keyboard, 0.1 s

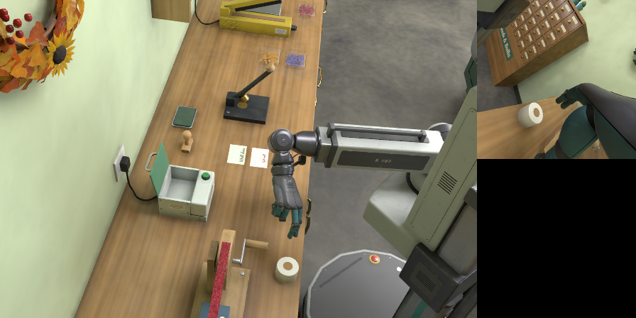R 196 1215 877, -20 93 -32, 42 -21 -88, 90, tips 15 -5 122, 24 100 120, 6 100 123, -9 31 78, -19 32 70. Camera 1356, 4 74 68, 100 -5 0

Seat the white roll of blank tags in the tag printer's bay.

> d4 f8 s16 i1 q2 j1 x3
